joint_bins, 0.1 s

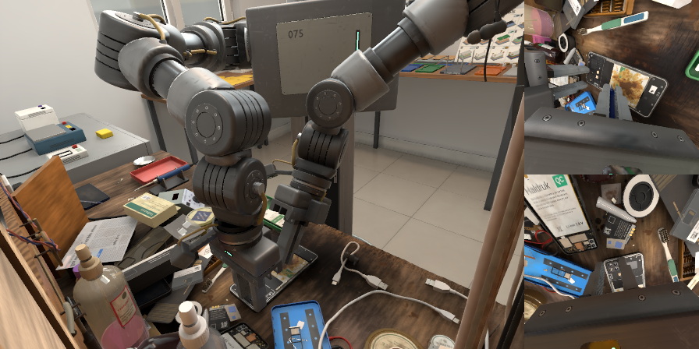R joints 99 11 -117 76 -67 14 15, 598 -140 25, 0 0 -100, -63 -78 0, 27. L joints 105 -7 -125 104 -37 -27 -113, 520 -93 37, 46 -37 -81, -63 51 -59, 8. Torso joints 618. Base. Camera 936 -35 425, -87 -16 -47, -12 99 -11

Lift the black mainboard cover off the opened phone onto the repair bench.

127 127 127 126 128 128 127 63 127 128 127 127 129 128 127 0 128 128 128 128
